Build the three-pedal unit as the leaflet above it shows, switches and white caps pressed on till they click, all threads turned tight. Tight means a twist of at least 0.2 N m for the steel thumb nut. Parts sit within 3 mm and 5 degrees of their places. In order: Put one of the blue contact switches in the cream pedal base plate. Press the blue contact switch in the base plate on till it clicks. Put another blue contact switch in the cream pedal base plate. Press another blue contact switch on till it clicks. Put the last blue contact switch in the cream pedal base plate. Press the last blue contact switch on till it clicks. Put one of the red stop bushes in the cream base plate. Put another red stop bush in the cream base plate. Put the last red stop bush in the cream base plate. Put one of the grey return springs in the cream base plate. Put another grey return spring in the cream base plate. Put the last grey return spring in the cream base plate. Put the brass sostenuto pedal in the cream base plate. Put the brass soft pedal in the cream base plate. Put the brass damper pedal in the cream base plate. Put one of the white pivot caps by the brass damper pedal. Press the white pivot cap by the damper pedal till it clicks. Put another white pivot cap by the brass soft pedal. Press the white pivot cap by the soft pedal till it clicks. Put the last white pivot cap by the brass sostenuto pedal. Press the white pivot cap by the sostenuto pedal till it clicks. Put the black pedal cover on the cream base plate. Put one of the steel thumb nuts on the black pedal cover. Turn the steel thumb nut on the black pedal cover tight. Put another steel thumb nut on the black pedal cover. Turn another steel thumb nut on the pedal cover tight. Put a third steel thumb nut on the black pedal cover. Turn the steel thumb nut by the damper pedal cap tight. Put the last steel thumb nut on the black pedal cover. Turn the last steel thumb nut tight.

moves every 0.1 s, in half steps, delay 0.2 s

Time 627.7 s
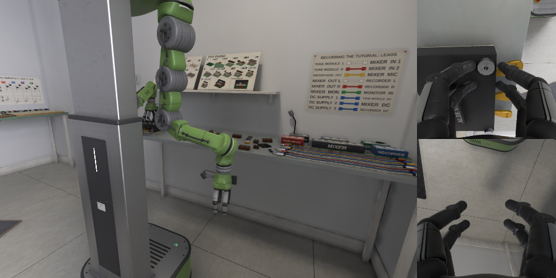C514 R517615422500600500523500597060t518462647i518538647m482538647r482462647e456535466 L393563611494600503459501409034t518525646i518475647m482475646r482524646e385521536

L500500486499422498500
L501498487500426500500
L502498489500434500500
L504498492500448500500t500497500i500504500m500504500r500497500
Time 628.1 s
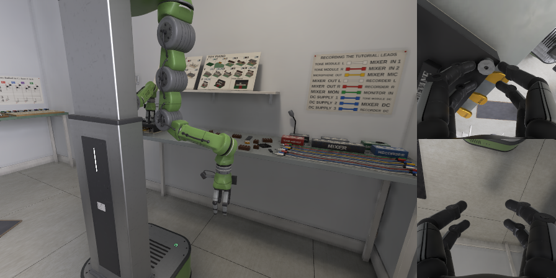C514 R517615422500600500523500597060t518462647i518538647m482538647r482462647e456535466 L393563608494600499520500402034t518525646i518475647m482475646r482524646e385522536

L501500494500470500500t500496500i500505500m500505500r500496500
Lt500496500i500505500r500496500
L499498498t500496500i500505500m500505500r500496500
Lt500499500i500501500m500501500r500499500
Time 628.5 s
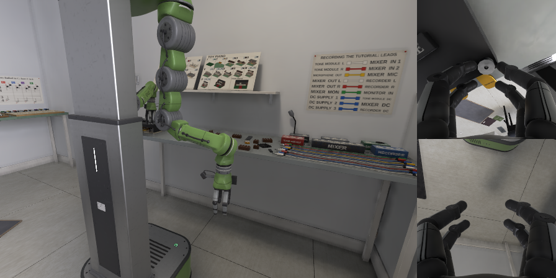C514 R517615422500600500523500597060t518462647i518538647m482538647r482462647e456535466 L393563607494600497555500417029t518523646i518478647m482478646r482522646e385523536

Lt500492497i500513495m500513495r500487495
Lt500481492i500529486m500527487r500473487
Lt500472486i500540476m500537478r500463478
Lt500475487i500537479m500525485r500475485
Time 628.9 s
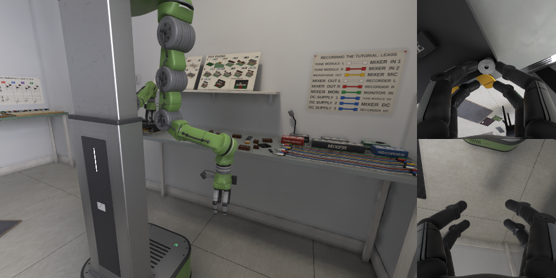C514 R517615422500600500523500597060t518462647i518538647m482538647r482462647e456535466 L393563607494600497556500417022t518519646i518481646m482483646r482518646e385523536

Lt500475488i500536481m500521488r500479489
Lt500478490i500532484m500518491r500482492
Lt500480492i500530486m500515493r500485493
Lt500482493i500528488m500514494r500487494
Lt500484494i500525489m500511495r500489495
